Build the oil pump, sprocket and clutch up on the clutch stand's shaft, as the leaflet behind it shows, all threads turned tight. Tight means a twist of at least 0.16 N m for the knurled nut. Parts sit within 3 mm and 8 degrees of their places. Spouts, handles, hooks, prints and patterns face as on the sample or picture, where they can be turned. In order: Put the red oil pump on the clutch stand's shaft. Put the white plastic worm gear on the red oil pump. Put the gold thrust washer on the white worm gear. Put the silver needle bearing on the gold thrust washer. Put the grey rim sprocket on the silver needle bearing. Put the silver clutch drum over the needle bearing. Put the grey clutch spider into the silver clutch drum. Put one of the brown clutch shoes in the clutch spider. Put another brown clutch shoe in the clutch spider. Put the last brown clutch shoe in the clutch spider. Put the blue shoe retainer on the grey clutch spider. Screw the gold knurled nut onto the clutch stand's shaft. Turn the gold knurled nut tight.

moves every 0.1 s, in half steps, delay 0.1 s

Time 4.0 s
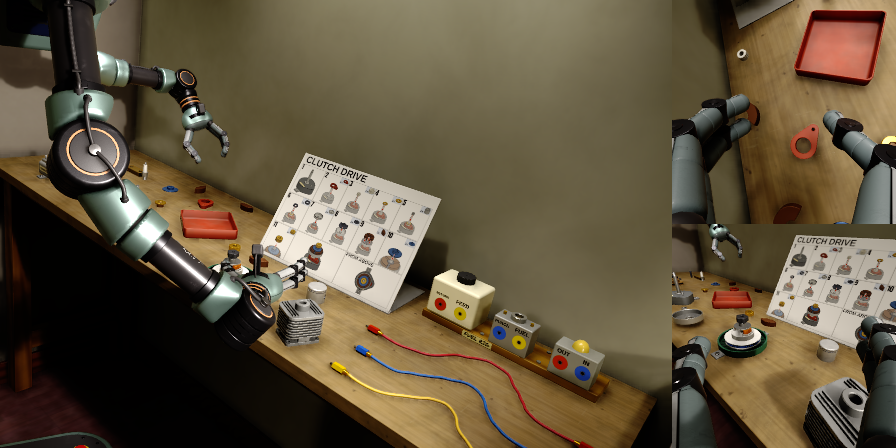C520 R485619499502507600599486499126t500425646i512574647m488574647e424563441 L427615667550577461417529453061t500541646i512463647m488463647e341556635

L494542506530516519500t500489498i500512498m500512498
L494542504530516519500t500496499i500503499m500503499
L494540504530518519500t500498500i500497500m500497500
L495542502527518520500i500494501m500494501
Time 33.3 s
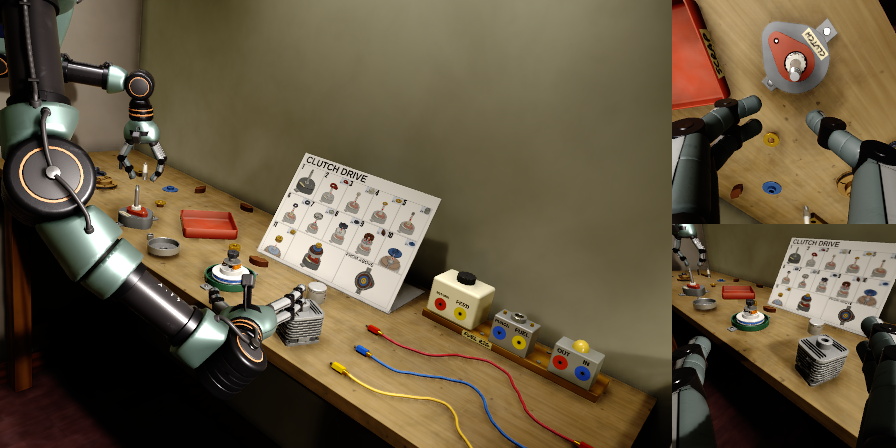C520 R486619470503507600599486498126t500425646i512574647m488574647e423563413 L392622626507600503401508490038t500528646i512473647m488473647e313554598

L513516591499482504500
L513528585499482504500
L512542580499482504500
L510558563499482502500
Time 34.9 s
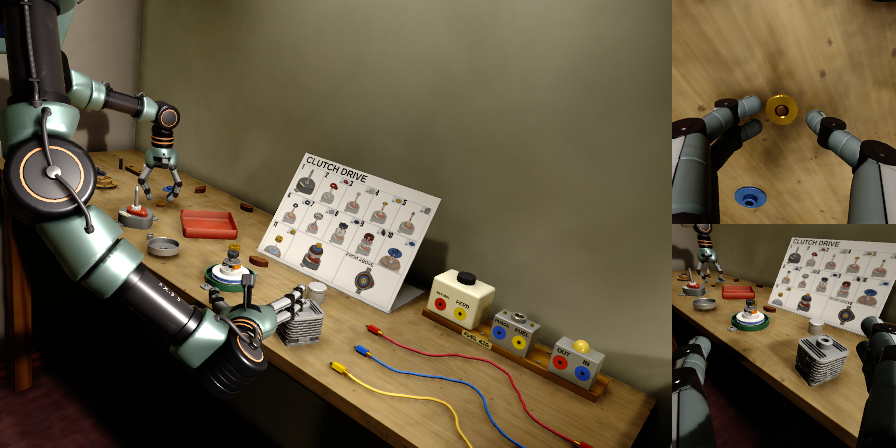C520 R486619470503507600599486498126t500425646i512574647m488574647e423563413 L396646650502600501406502467038t500528646i512473647m488473647e339562598

L498514499
hold
L499502497
hold
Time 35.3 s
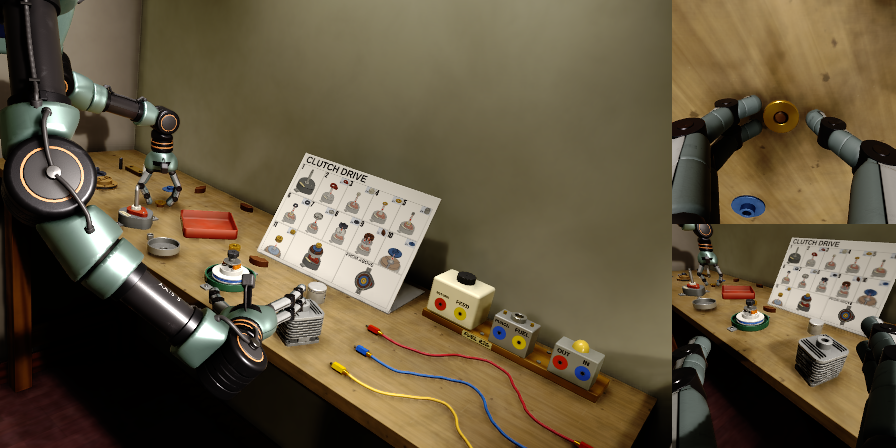C520 R486619470503507600599486498126t500425646i512574647m488574647e423563413 L396648650502600501406502467038t500528646i512473647m488473647e340562598

hold
L498498499t500495500i500504500m500505500
Lt500488500i500512500m500513500
Lt500488500i500512500m500513500
Lt500488500i500512500m500512500
Lt500497498i500500499m500503498
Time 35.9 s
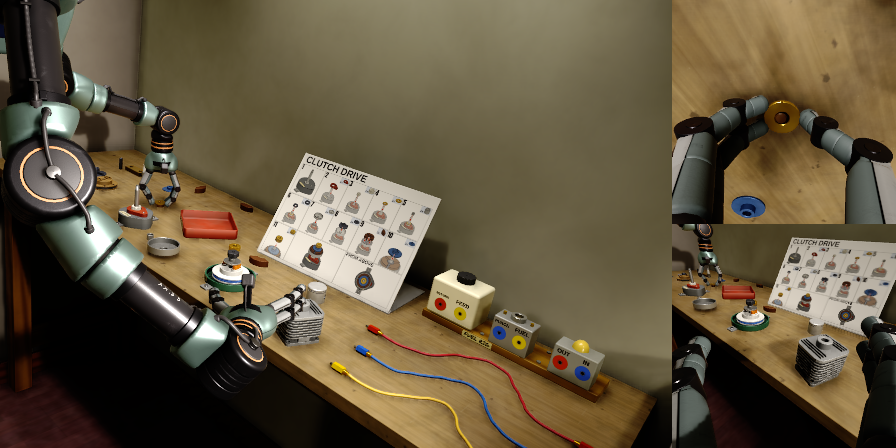C520 R486619470503507600599486498126t500425646i512574647m488574647e423563413 L396648650502600501406502467024t500521647i512480648m488480648e340562598

Lt500493497i500502498m500505497
Lt500490495i500505497m500507496
hold
L498496499t500490496i500508498m500509497
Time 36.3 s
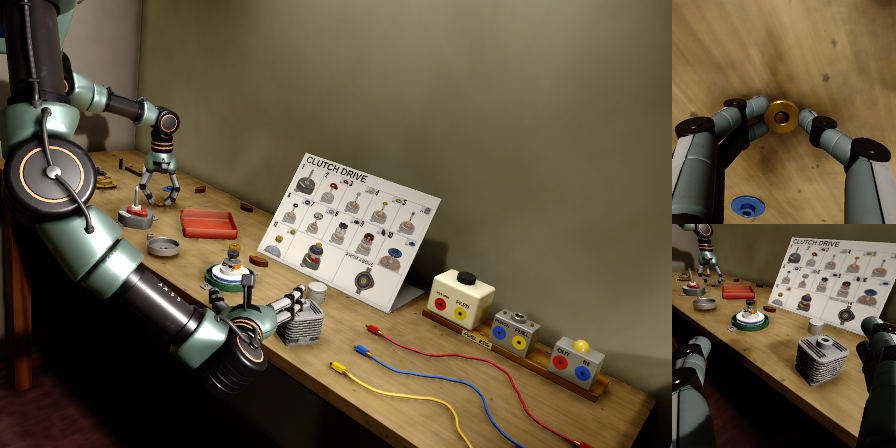C520 R486619470503507600599486498126t500425646i512574647m488574647e423563413 L396649650502600501406502467024t500520646i512480647m488480647e340562598

L498490499m500510497
L498480499
L498466499
L499450497500502500500
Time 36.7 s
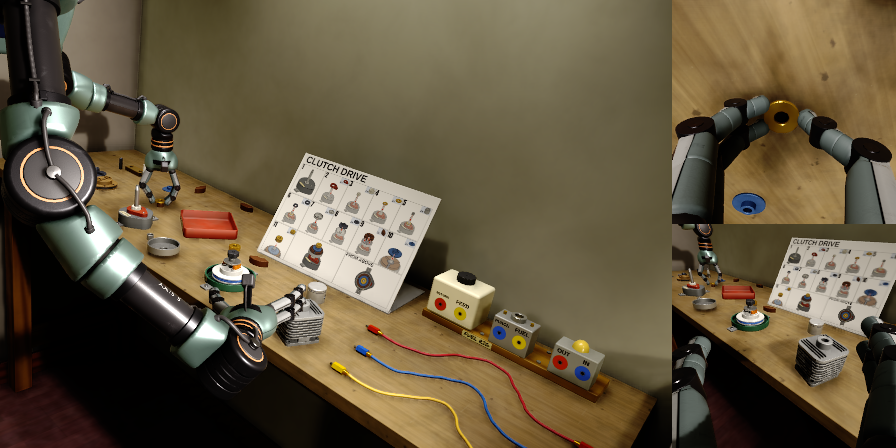C520 R486619470503507600599486498126t500425646i512574647m488574647e423563413 L396646650502600501406502467023t500520645i512480647m488480647e338562599

L496430488500510500500
L494416475498520499500
L490422450498530499500
L487438428500534500500
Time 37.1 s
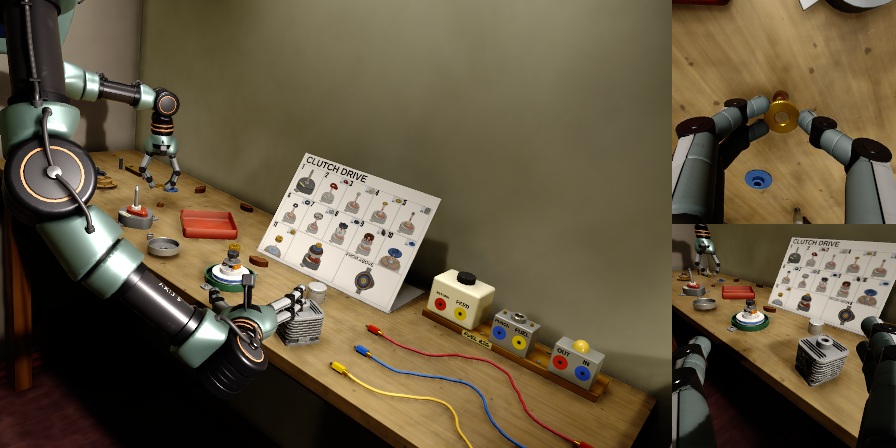C520 R486619470503507600599486498126t500425646i512574647m488574647e423563413 L395631647502600501403503477023t500520645i512480647m488480647e328558601

L482458411500534500500
L483472403500534500500
L483484401498536499500
L484492406497534501500
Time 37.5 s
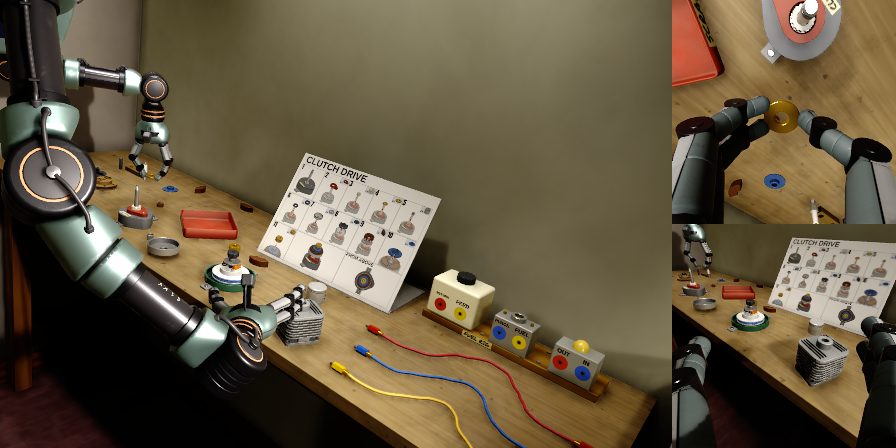C520 R486619470503507600599486498126t500425646i512574647m488574647e423563413 L392623628503600501400503502023t500520645i512480647m488480647e316556597

L485498421499526502500
L490502444500516500500
L494502468
L495500490498502499500
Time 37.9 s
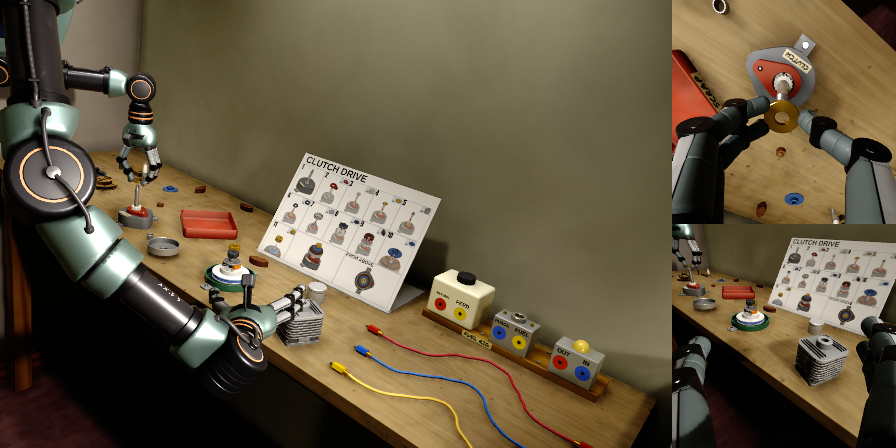C520 R486619469503507600599486498126t500425646i512574647m488574647e424563413 L390623613502600500402502518023t500520645i512480647m488480647e313559589

hold
hold
hold
hold
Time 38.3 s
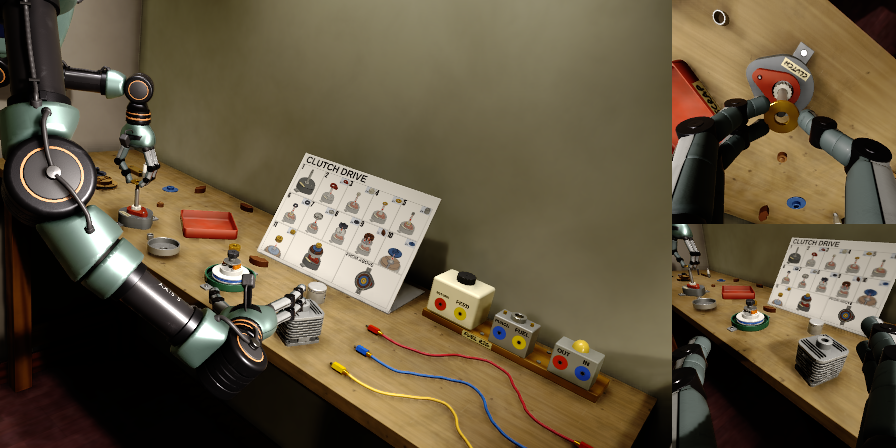C520 R486619470503507600599486498126t500425646i512574647m488574647e424563413 L390623613502600500402502519023t500520645i512480647m488480647e312559590

L501504498
L503512499
L502514501
L499512502
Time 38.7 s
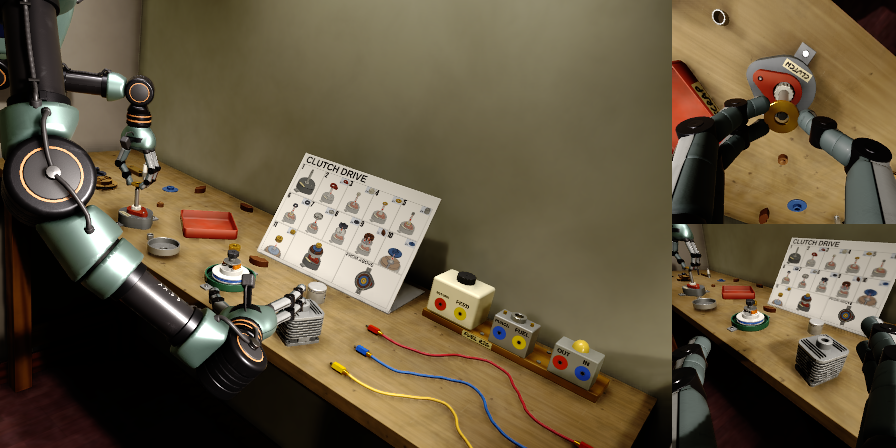C520 R486619470503507600599486498126t500425646i512574647m488574647e423563413 L390625613502600500402502519023t500520645i512480647m488480647e314560588

L498512499
L498514499
L498520499
L498528499
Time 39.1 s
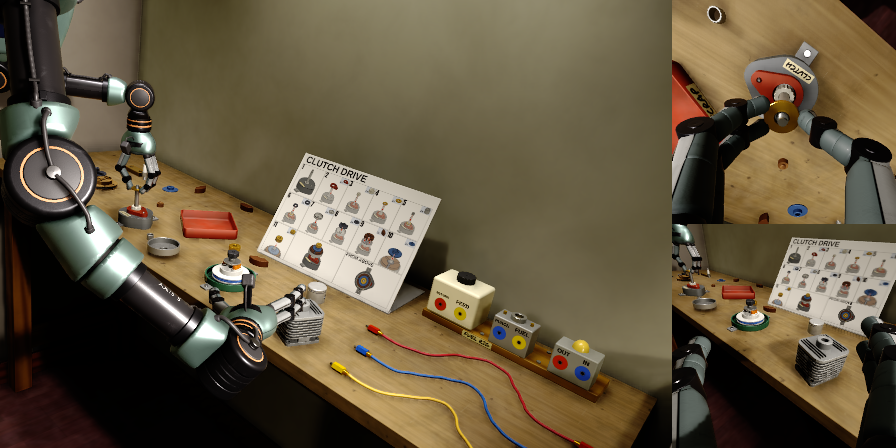C520 R486619470503507600599486498126t500425646i512574647m488574647e423563413 L390629613502600500402502519023t500520645i512480647m488480647e315562586

L498532499
L498532499
L498532499
L498530499
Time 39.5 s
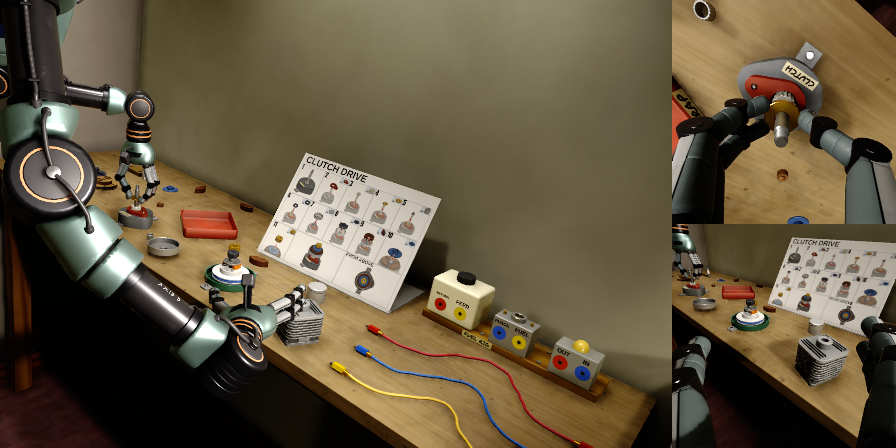C520 R486619470503507600599486498126t500425646i512574647m488574647e423563413 L390636613502600499402502519023t500520645i512480647m488480647e317564582

L498522499
L498512499
L498504499
L498500499
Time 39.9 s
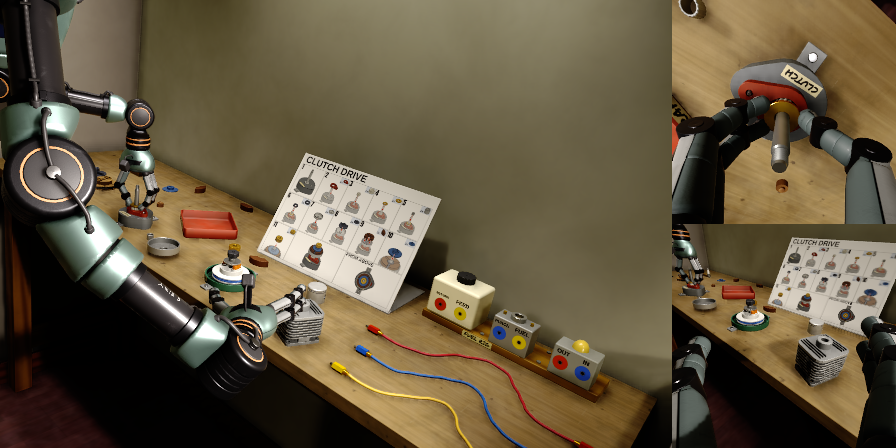C520 R486619469503507600599486498126t500425646i512574647m488574647e423563413 L390639613502600500402502519023t500521645i512480647m488480647e318565581

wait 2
L498498499t500495499i500504499m500504499
L498494499t500499500i500501500m500501500
L498482499t500501500i500498500m500498500
L498466499t500502500i500497500m500497500
L498450499t500503500i500496500m500496500
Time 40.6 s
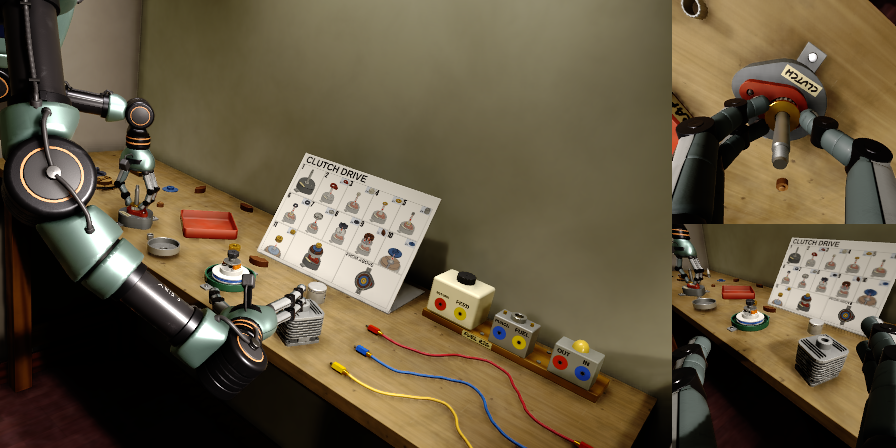C520 R486619470503507600599486498126t500425646i512574647m488574647e424563413 L390637613502600500402502519027t500522646i512479647m488479647e317564582

L498440499t500503500
L498438499
L499440496500498500500t500501499
L510460482500486500500
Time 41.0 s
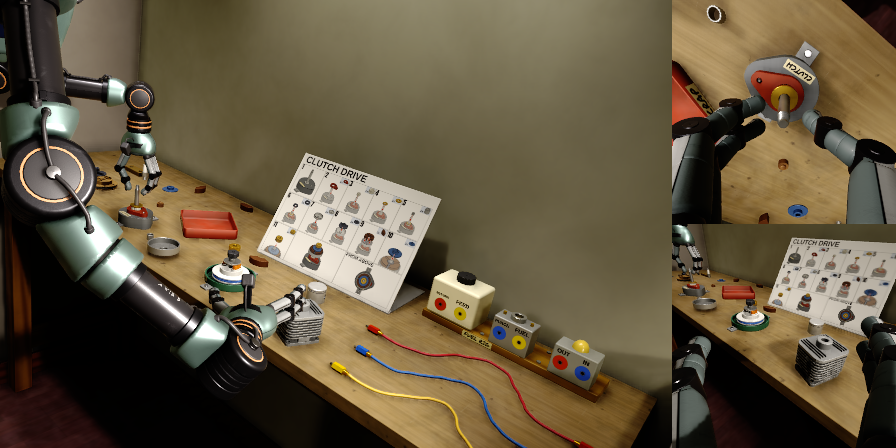C520 R486619470503507600599486498126t500425646i512574647m488574647e424563413 L390625613503600500402502519033t500526646i512476647m488476647e313560589

L524482462500474500500m500500499
L538500439500468500500
L547510425500466500500
L550526422501468498500
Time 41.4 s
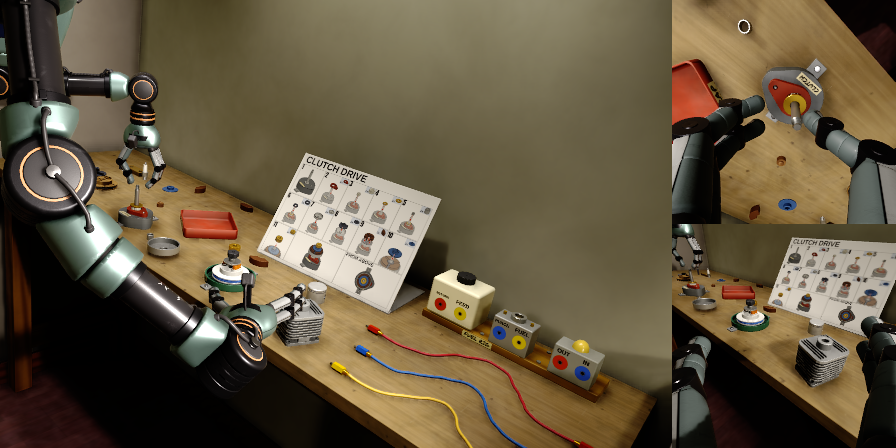C520 R486619470503507600599486498126t500425646i512574647m488574647e423563413 L396622604503600500400503500033t500526645i512475647m488476646e322569574

L547544425501468498500
L535564442501468498500
L524576462501468498500
L510570482501476498500
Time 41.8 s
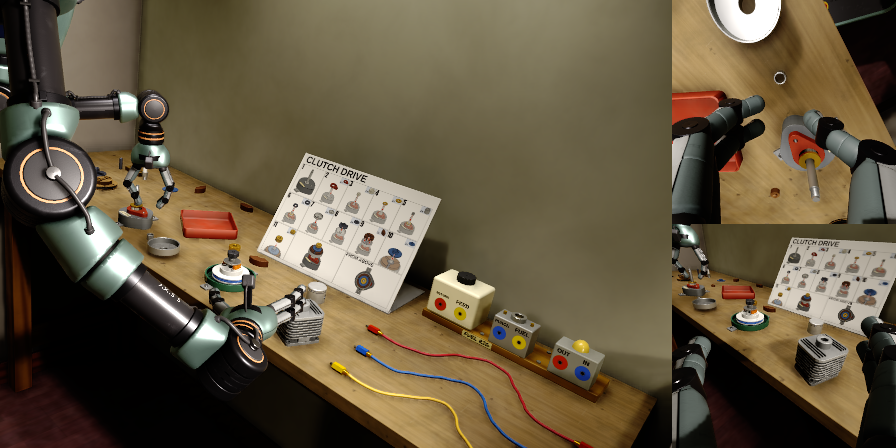C520 R486619469503507600599486498126t500425646i512574647m488574647e423563413 L406633590503600501403503477033t500526645i512475647m488476646e333574553

L503558492499484497500
L496534499
L496510501500498500500
hold
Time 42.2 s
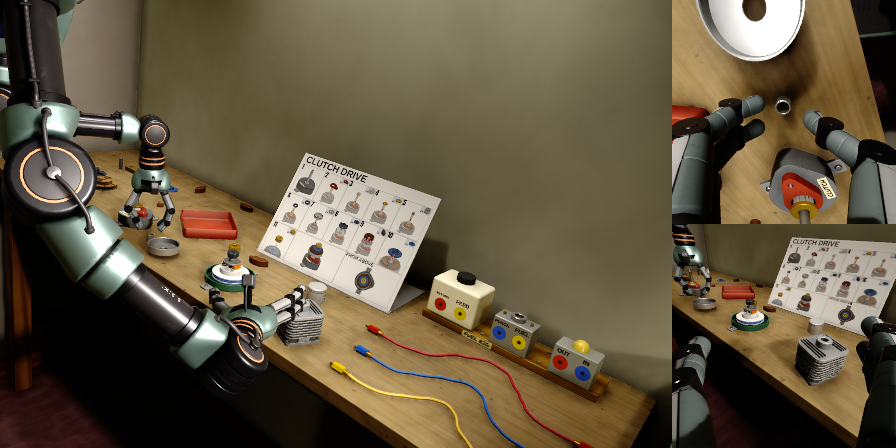C520 R486619469503507600599486498126t500425646i512574647m488574647e423563413 L407643589504600501406504467033t500526645i512475647m488476646e335574552

hold
L499504497t500497500i500506499m500504500
L498510499t500496500
L496516499t500496500m500504500
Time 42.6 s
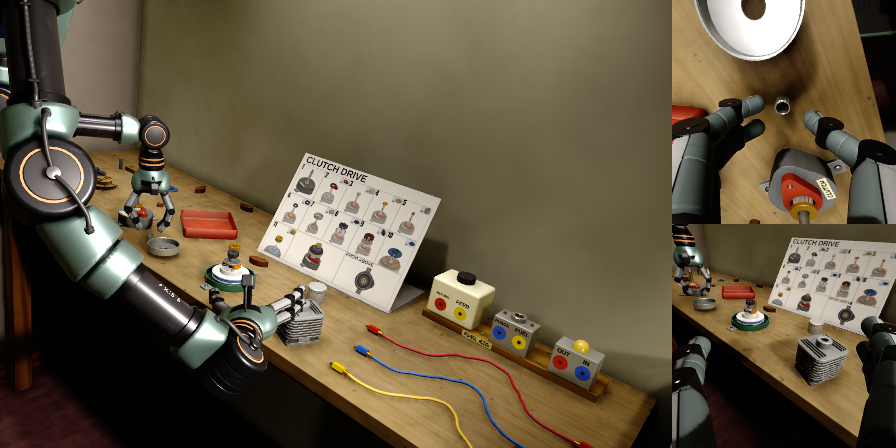C520 R486619469503507600599486498126t500425646i512574647m488574647e423563413 L407644588503600502406504467030t500524645i512478647m488477646e335575551

L496520501t500499500i500501500m500501500
L498520499t500497499i500503499m500503499
L498516499t500498500i500501500m500502500
Li500501500
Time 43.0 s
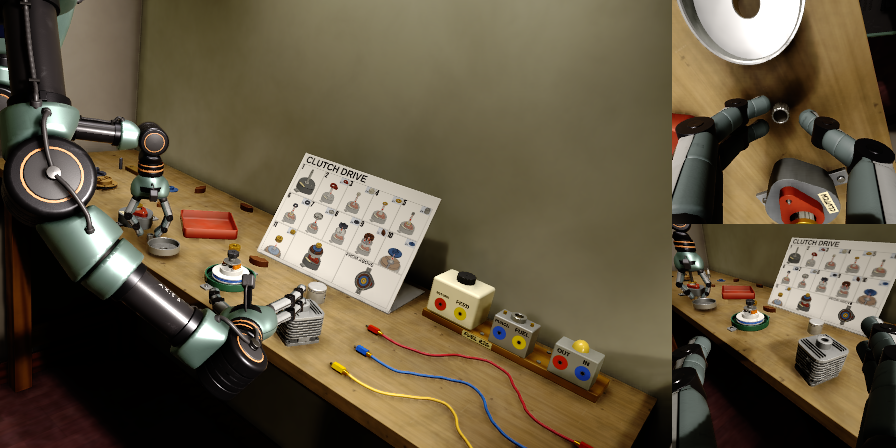C520 R486619469503507600599486498126t500425646i512574647m488574647e423563413 L407648588503600502406504467023t500521645i512481646m488480646e336575551

Lt500496499i500503499m500503499
L497498501t500499500i500501500m500500501
Lt500497499i500503499m500502499
Lt500502501i500498501m500499501
hold
Lt500497501i500503501m500503501
Lm500505500
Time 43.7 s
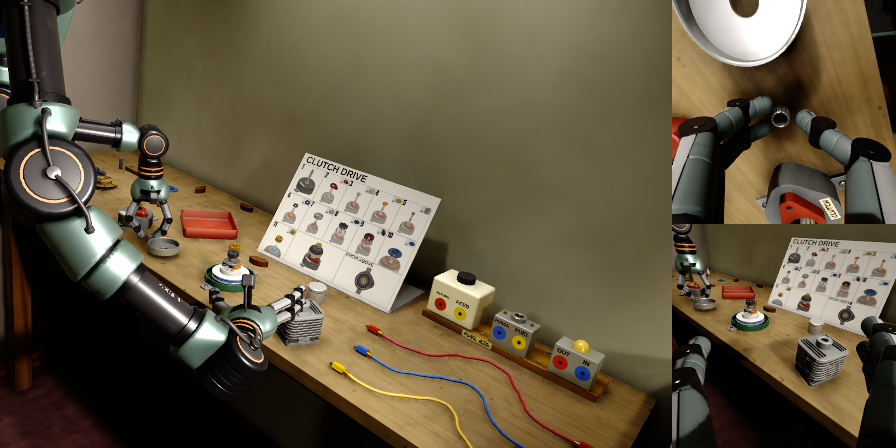C520 R486619469503507600599486498126t500425646i512574647m488574647e423563413 L407649588503600502406504467020t500519645i512482647m488482647e335575551

Lt500495500i500505500m500505500
Lt500495500i500505500m500506500
Lt500495500i500505500m500505500
Lt500499500i500505500m500501500
